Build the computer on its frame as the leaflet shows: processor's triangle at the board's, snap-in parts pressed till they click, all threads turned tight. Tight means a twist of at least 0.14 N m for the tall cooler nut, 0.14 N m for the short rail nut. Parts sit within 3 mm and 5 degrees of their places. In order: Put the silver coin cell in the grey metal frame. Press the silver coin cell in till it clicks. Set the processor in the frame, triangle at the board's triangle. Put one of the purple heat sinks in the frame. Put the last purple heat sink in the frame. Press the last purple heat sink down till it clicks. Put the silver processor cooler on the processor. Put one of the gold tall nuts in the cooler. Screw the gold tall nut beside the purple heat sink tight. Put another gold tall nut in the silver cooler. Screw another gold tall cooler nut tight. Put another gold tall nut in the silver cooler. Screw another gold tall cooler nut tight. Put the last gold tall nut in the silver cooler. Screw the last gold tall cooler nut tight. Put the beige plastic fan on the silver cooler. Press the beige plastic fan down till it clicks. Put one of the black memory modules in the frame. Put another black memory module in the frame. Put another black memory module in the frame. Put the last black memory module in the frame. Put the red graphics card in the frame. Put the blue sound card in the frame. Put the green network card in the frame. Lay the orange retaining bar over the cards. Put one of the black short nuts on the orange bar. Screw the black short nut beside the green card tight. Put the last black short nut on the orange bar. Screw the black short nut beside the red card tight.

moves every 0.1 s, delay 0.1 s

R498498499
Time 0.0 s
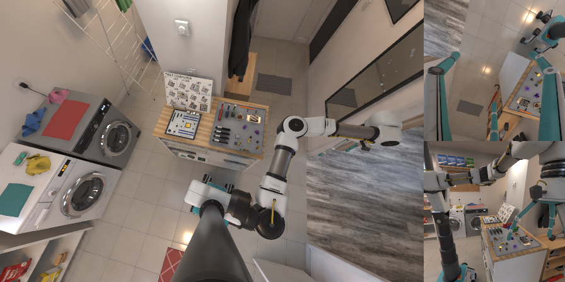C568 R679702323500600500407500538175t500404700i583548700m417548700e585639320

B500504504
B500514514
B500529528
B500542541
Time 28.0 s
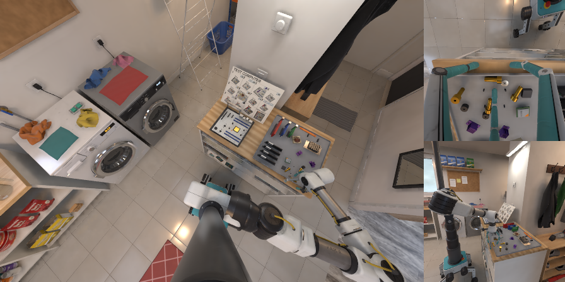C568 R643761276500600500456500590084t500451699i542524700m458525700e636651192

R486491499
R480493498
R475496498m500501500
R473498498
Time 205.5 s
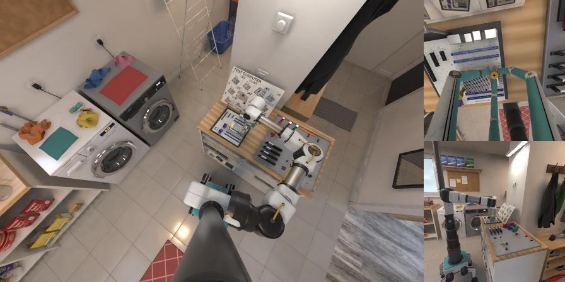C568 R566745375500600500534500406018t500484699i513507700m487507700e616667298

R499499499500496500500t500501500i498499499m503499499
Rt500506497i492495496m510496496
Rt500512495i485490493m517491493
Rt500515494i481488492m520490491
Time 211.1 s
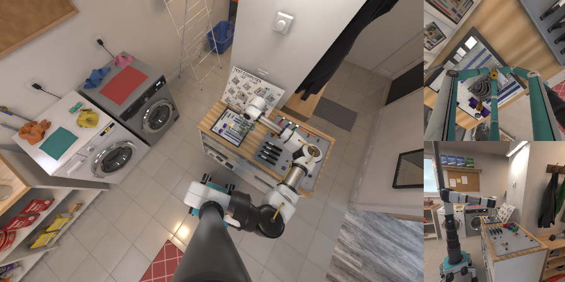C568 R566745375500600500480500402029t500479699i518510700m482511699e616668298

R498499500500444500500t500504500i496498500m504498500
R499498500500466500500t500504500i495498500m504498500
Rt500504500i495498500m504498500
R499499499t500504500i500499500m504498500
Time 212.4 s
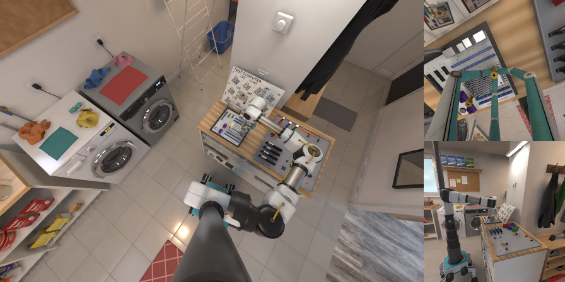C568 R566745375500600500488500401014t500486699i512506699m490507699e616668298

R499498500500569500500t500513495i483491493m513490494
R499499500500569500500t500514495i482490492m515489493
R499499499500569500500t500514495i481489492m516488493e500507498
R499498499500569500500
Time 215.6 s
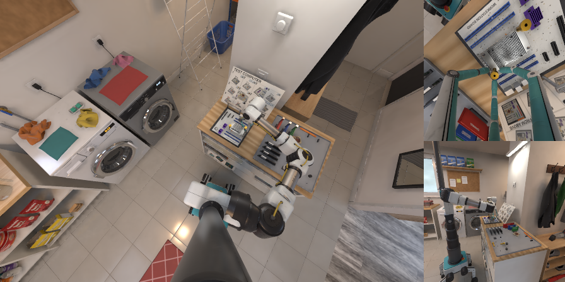C568 R566745375500600500507500600029t500479700i518511700m482511700e613680296

R499499499500431500500e504487501
R499499500500431499500
R499498500500431499500
R498499499500431500500
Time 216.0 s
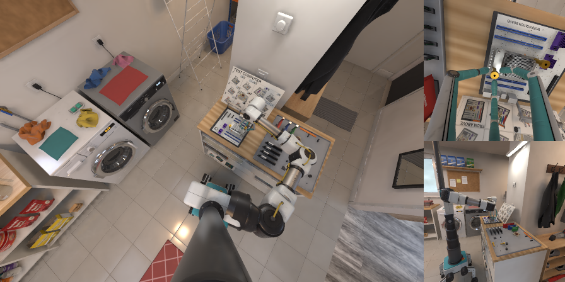C568 R566745375500600500431500573030t500479700i518511700m481511700e614676297

R499499499500431500500
R499499499500431500500e503491500
R499499500500432499500
R498499500500432499500
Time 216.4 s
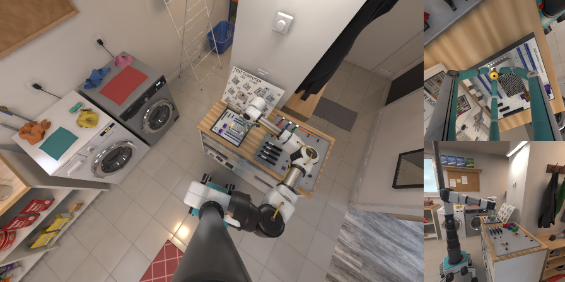C568 R566745375500600500400500498030t500479700i518511700m481511700e615673297

R499498500500431500500
R499499499500431500500e502490501
R499498499500431500500
R498499499500431499500
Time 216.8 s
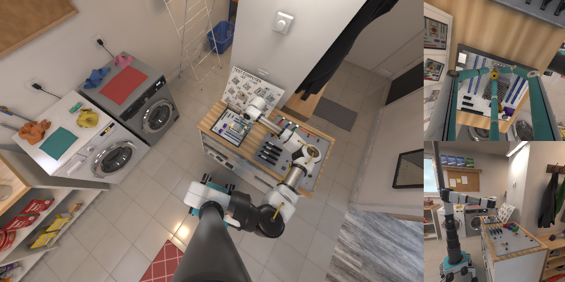C568 R566745375500600500434500425030t500479700i518511700m481511700e616670298

R498499499500431500500t500503500i497498500m503498500
R498499500500431500500t500506500i495497500m505497500
R499499500500435500500t500506500m505497500
R499499499500455500500t500506500i495497500m505497500
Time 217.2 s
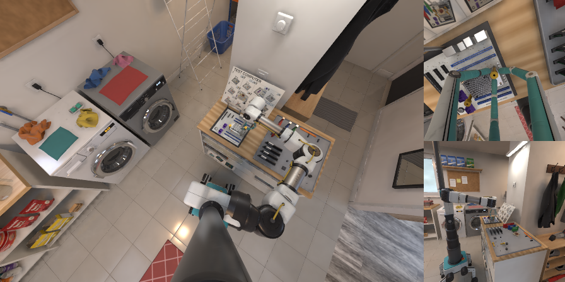C568 R566745375500600500512500401021t500484700i514508700m485509700e616667298

R499499499500477500500t500501500i495497500m505497500e501495500
Ri499499499m501499499
Rt500508497i493496497m508496497
Rt500514495i486492494m515493494
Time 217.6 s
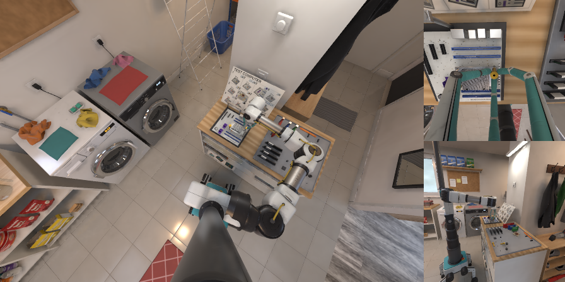C568 R566745375500600500540500409017t500484700i513507700m487506700e616666298

R499498499500503500500t500518494i481489492m520490492
R499498499500518500500t500512496i487492495m514494495
R499498499500534500500t500513496i484490494m515493494
R499498499500547500500t500514495i482489492m516491493
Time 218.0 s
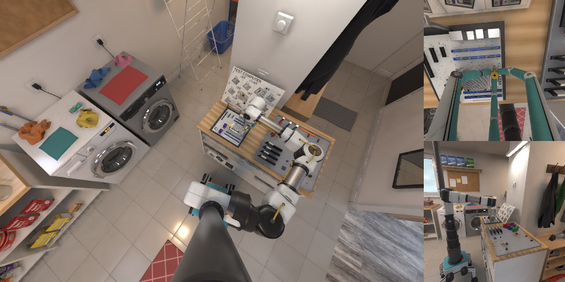C568 R566745375500600500530500405014t500487699i512507699m489506699e616666298

R499498499500551499500t500513496i484491494m515492494
R499498499500552499500t500511496i486492494m513494495
R499498499500552500500t500512496i485491494m514493494
R499498499501553500500t500514495i483490493m516492493e501504498
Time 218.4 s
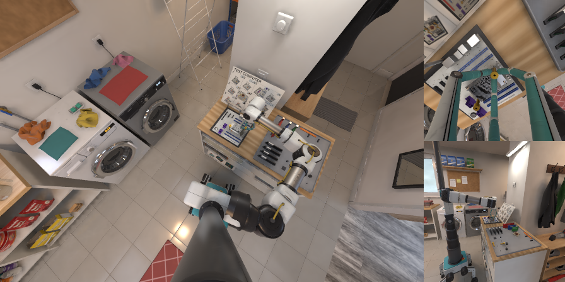C568 R566745375500600500470500405014t500486699i512507699m489506699e616668298

R499498498501553500500t500515495i481489492m518491493
R499498498500553500500t500514495i483490493m516492493
R499498498500553500500t500515495i481489492m518491493
R499498499499552500500t500516494i481488491m519491492
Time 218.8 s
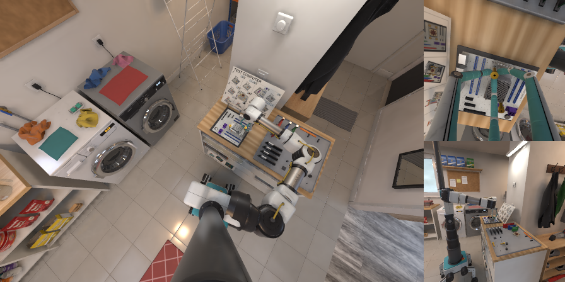C568 R566745375500600500419500442014t500487699i512507699m489506699e616670297

R499498499500552500500e499504500
R498498499500552500500i481488492
R498498498500553500500t500515495m519490492
R498498498500553500500
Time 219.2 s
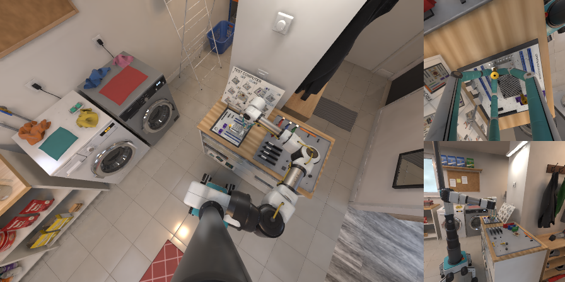C568 R566745375500600500400500501013t500487699i512507699m489506699e615672297

R498498498500553500500
R498498499500552500500
R498498499500552500500e498506500
R498498499500552500500
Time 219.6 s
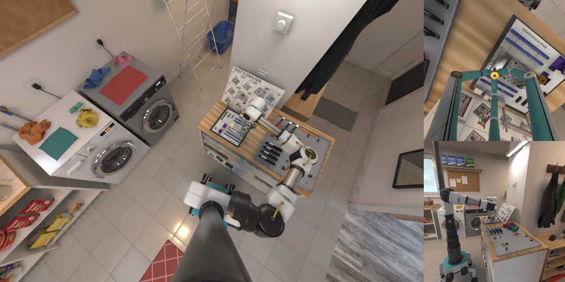C568 R566745375500600500420500561013t500487699i512507699m489506699e615675296

R498498499500553500500
R498498499500553500500t500510497i487491494m514494494
R498498499500553500500
R498498499500552500500t500512496i484490493m516493493e498507499
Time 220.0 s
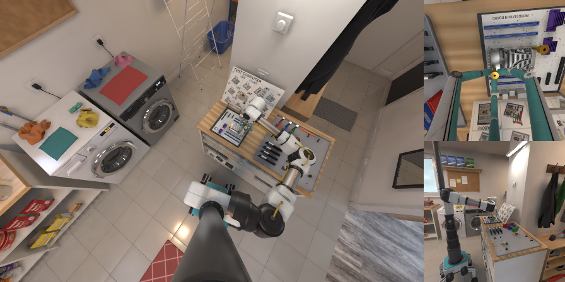C568 R566745375500600500472500596014t500487699i512507699m489507699e614677296

R498498499500552500500t500513496i482490493m516491494
R498498499500552500500i481492493m515488493
R499498499500553500500i480494492m515486492
R499498500501553500500i479494492m515485492
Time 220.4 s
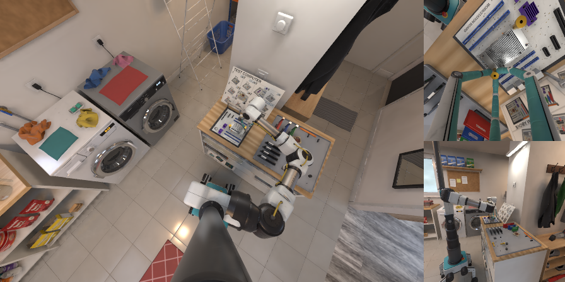C568 R566745375500600500535500594013t500488699i513504699m490509699e613680296

R499498500501553500500e498508498
R499498499500552500500t500511497i482496494m512487494
R499498499500552500500
R499498499500552500500
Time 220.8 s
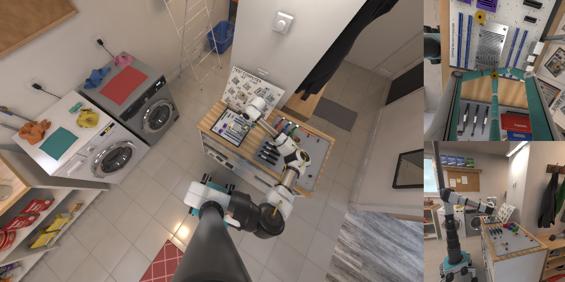C568 R566745375500600500584500555013t500487699i512505699m489508699e612684296

R499498499500553500500t500508497i486497495m510490495
R499498499500553500500t500503499i496499499m504497499e496509499
R499499499500546499500t500499500i501500500m500501500
R499498499500512499500t500499500i501500500m499501500
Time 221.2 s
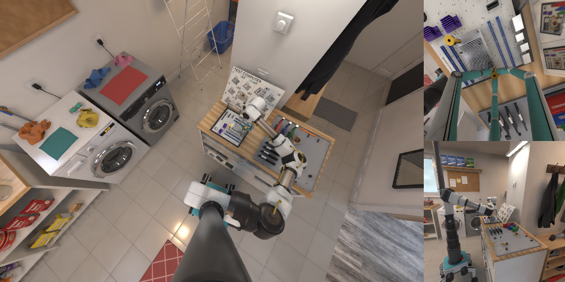C568 R566745375499600500600501494015t500486700i513505699m489509700e610688295

R499499499500473499500t500498500i501501500m498500500
R499499499500444500500t500498500i501502500m498501500
R499499499500434500500t500494500i504503500m495502500e508485501
R499499499500431500500i504504500m495502500
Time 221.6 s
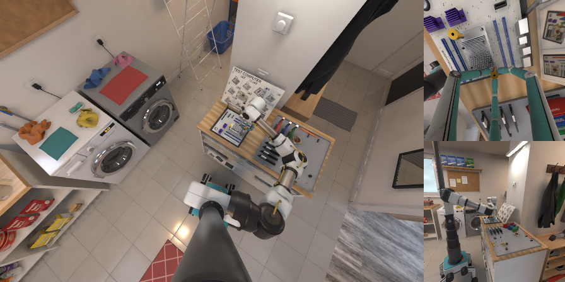C568 R566745375500600500597500524021t500483700i515507700m486510700e611687296

R499499499500431500500
R498499499500431500500
R498498500500432500500e505486501
R498498500500432500500
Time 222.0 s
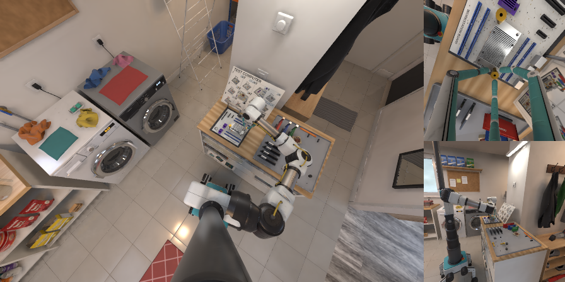C568 R566745375500600500547500588030t500479700i519510700m482511700e613682296

R499499500500431500500
R499499499500431500500
R499499499500431500500
R499498499500431499500e503488501
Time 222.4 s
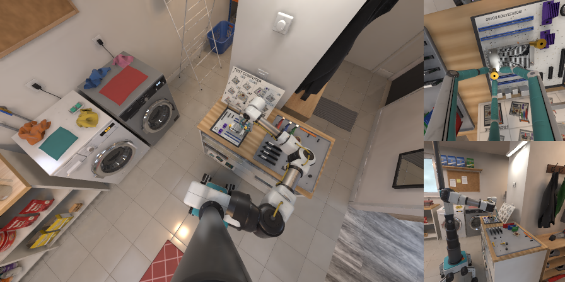C568 R566745375500600500467500594030t500479700i519510700m482511700e614678297

R499499499500431499500m499499500
R498499499500431499500
R499499500500432500500
R499499500500432500500e502490501
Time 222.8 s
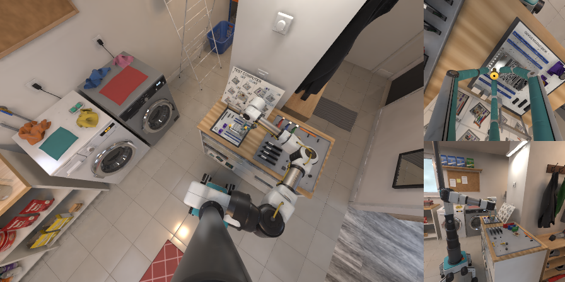C568 R566745375500600500408500538030t500479700i519510700m481510700e615674297

R499499500500431500500
R498498499500431499500
R498499499500431499500
R498499499500431500500
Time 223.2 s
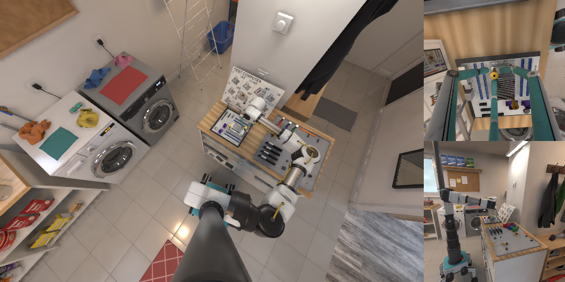C568 R566746375500600500409500458030t500479700i519510700m481510700e615671297

R499498500500431500500e501491502
R499498499500431500500
R499499499500432500500t500503500i497499500m503499500
R499499499500432500500t500506500i495498500m505497500
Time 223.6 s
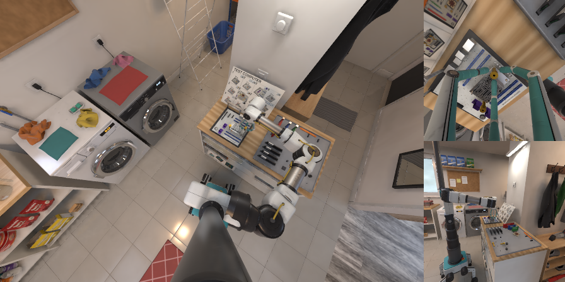C568 R566745375500600500471500404030t500479700i519510700m481510700e616668298

R499499500500435500500i495498500m505497500
R499499499500454500500t500506500i495497500m505497500e501494500
R498499499500476500500t500506500i495497500m505497500
Rt500501500i495497500m501500500
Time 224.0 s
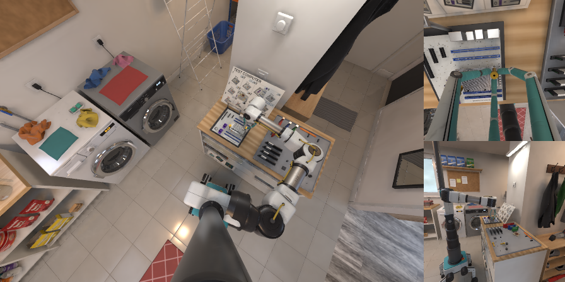C568 R566745375500600500538500407017t500485700i513508700m487507700e616666298

Rt500505498i495496498m507497498
Rt500511495i488492494m514493494
R499499499500503500500t500513495i486492493m515492493
R499498499501518500500i487492494m514493494
R499498499501535500500
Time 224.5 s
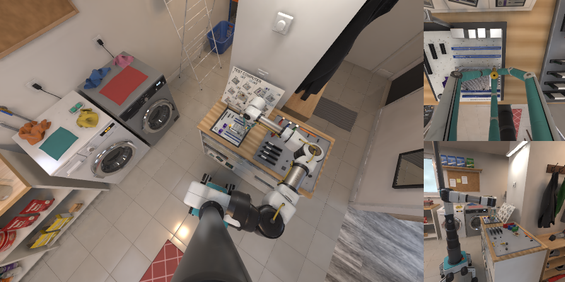C568 R566746375500600500540500408014t500486699i512507699m488506699e616666298

R499498499500547499500i486492494
R499498499500551500500i485492494m513492494
R499498499500552500500t500513496i484492494m515491494
R499498499500553500500t500514495i483491493e500504499
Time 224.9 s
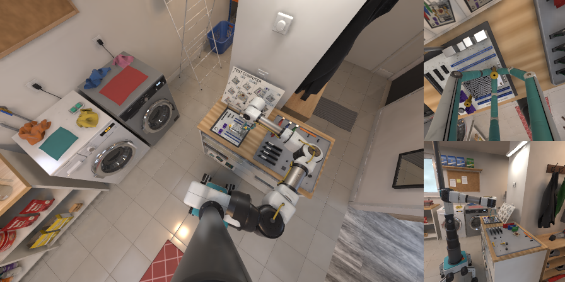C568 R566746375500600500493500400014t500486699i512506699m489506699e616668298

R499498499500553500500i482491493m516491493
R499498499500553500500t500516495i481490492m518490493
R499498499500552500500i480489491m518489492
R499498498500552500500
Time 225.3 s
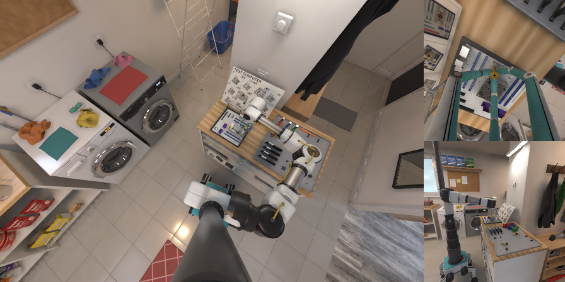C568 R566746375500600500435500424013t500487699i512506699m489506699e616669297

R499498498500553500500e499504500
R499498498500553500500
R499498498500553500500i479491491m517488492
R499498499500496500500
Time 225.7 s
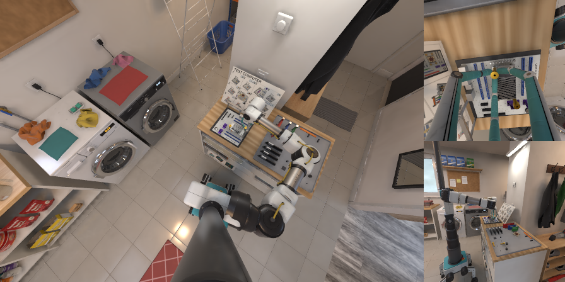C568 R566746375500600501403500478013t500487699i513505699m490507699e616671297

R498498500i479494492m516484492
hold
hold
hold
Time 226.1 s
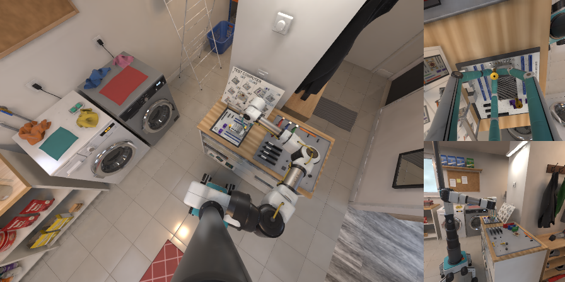C568 R566746375500600500403500476013t500488699i510506699m487507700e615672297

R498498501500498500500t500512496i484494494m516488493
R498498501500497500500t500505499i493497498m507495498
R498498501500494500500t500499500i501500500m500501500
R497499501501491500500t500499500i501500500m499501500
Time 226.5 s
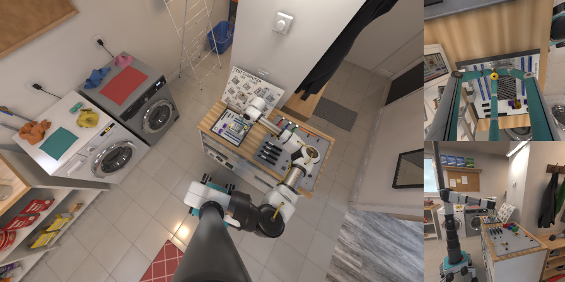C568 R566746375500600500404500473014t500487699i511506699m487507700e615672297

R497499500t500499500i501501500m498501500
R498499499t500498500i500501500m498501500
Rt500496499i502502499m496502499
Rt500495499i504502499
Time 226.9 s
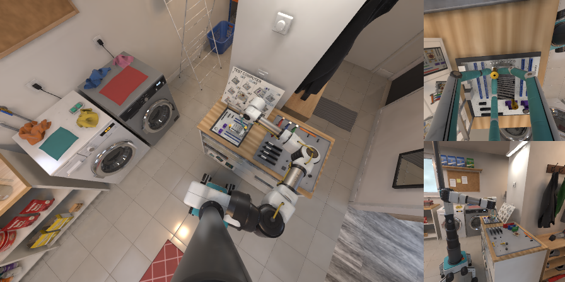C568 R566746375500600501406500465020t500484700i513508700m485509700e615672297

Rt500497500i503502500m499501500
hold
R499499499499500499500
Rt500502500i499499500m502499500
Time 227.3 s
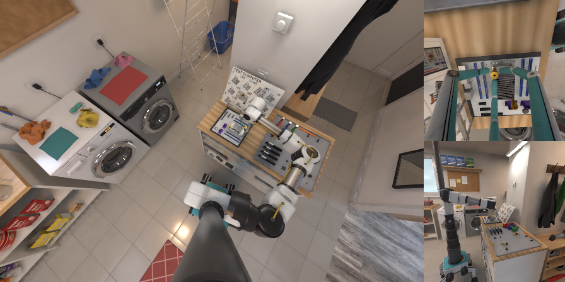C568 R566746375500600501406500465027t500480699i517510699m483510700e616672297

Rt500505500i496498500m504497500
Rm504497500
Rt500504500i497498500m504497500
Rt500505500i497498500m505498500
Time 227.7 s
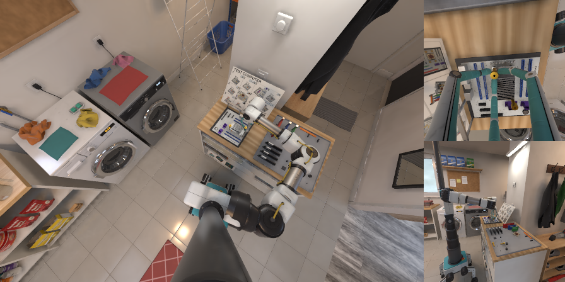C568 R566746375500600500406500465018t500485699i513508699m486508700e615671298

Rt500499500i497498500m501500500
Rt500501500i499499500m502499499
Rt500508497i492495497m511494496
Rt500514495i485491493m518490493
R499499499i484491493
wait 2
R499498499500507500500t500513496i484490493m518490492
R499498498500515500500t500514495i482489492m520489491
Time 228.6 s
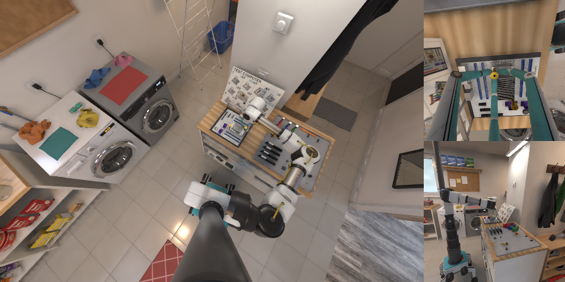C568 R566746375500600500406500466014t500487699i511507699m488507700e615671297

R499498498500521500500t500516494i479488491m522488490
R499498498500523500500t500517494i478488490m523487490
R499498499500522500500i478489491
R499498499500520500500t500514495i481493492m519487491e500500500
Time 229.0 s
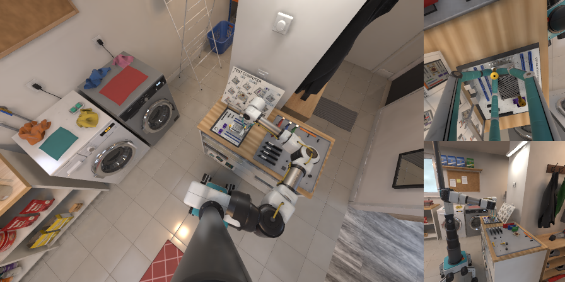C568 R566746375500600500401500489013t500488699i512505699m489508700e615672297

R499498500500517500500t500515494i478493491m520484490
R498498500500516500500t500510497i483497494m515486493
R498498500500515500500i482498494m514485493
R498498500500515500500t500511496i480498493m515483492
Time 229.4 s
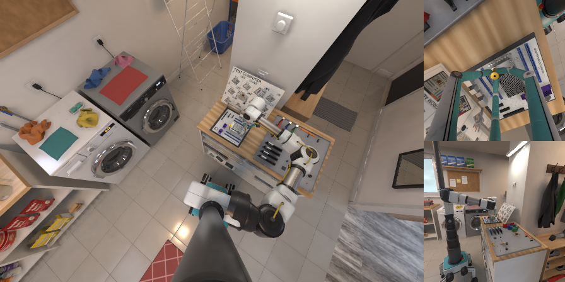C568 R566746375500600500401500511013t500488698i512504699m490510700e615673297

R499498500500515500500t500513495i478498492m516481491
R499498500500515500500t500515495i475498491m518479490
R499498500500512500500t500516494i474498490m519478489
R498498501500509500500t500515495i473498490
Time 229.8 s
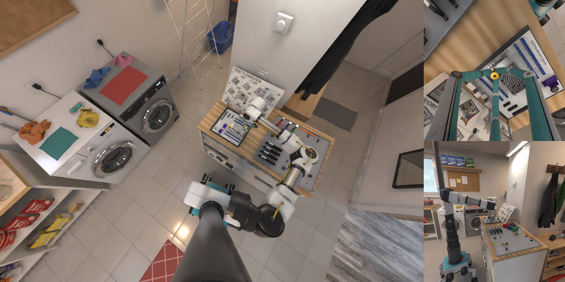C568 R566746375500600500404500528013t500488698i512503699m490510699e615674297

R498498501500506500500i473499490m518477489
R498498501500505500500
R499498501501505500500i473501490m517476489
R499498501501505500500
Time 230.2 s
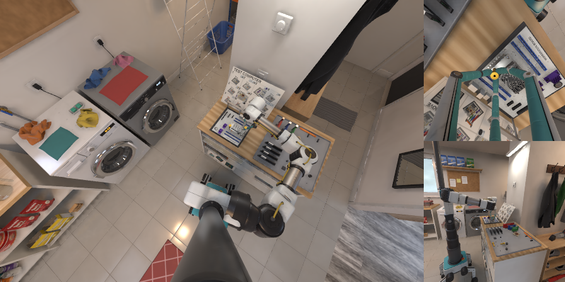C568 R566746375500600499406500535013t500488698i512503699m490510699e614674297

R499498501501506500500i472502490m516475489
R499498501500506500500
R499498501500505499500
R499498501500505499500
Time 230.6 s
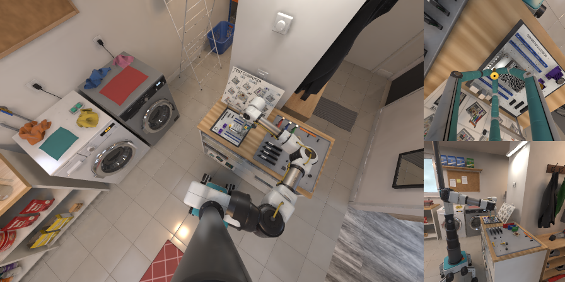C568 R566746375500600500409500541013t500488698i512504699m489508699e615675297

R499498501500505500500
R499498501500506500500
R499498501500509500500
R499498501501512500500
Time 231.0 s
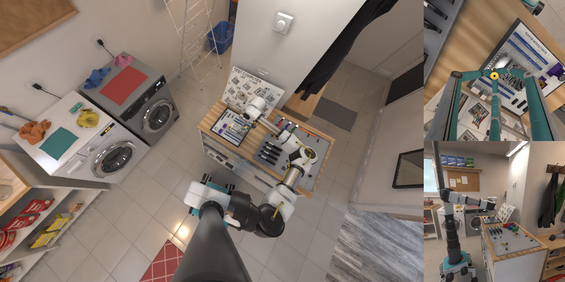C568 R566746375500600499412500547013t500488699i512504699m489508699e614675298

R499498501501511500500t501516494m517475488
R499498501501509500500
R499498501500507499500
R499499500500499500500
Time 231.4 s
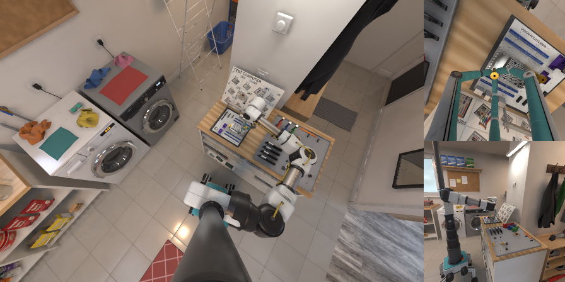C568 R566746375500600500418500557013t500488698i512504699m489508699e614675297

hold
hold
R499499500500499500500
hold
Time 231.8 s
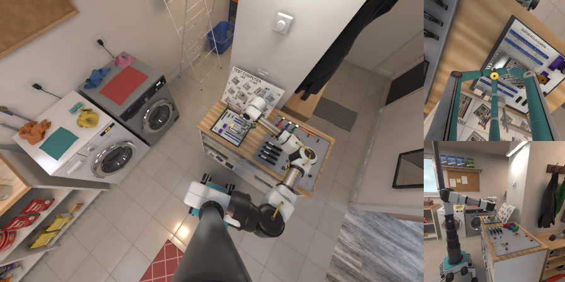C568 R566746375499600500417500555013t500488698i512504699m488507699e614676297

Rt501510497i484497495m513487494
Rt500502499i496500499m503496499
Rt500499500i500501500m499500500
Rt500499500i501502500m498500500
Rt500499500i501502500m498501500
Rt500498500i501502500m498501500
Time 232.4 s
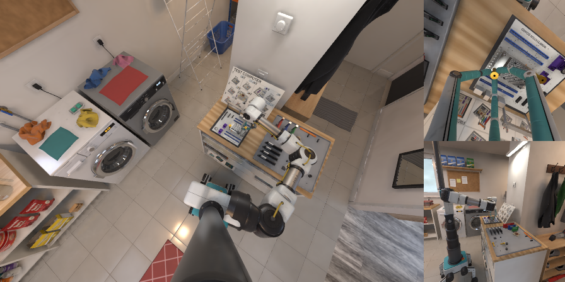C568 R566746375499600500416500555018t500485699i515504699m486508700e614676297

Rt500493500i505505500m494503500
Ri504505500
Ri503504500
Rt500499501
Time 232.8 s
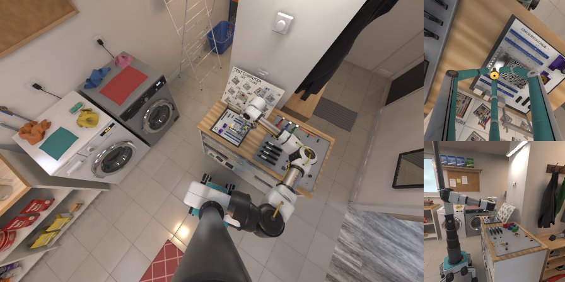C568 R566746375499600500417500555030t500479699i519510699m481511700e614675297

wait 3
R499485499
R502473496t500504500i498499501m503498500
R515468486498498502500t500506500i496498501m505497500
R531476473495497505500i495498500m505497500
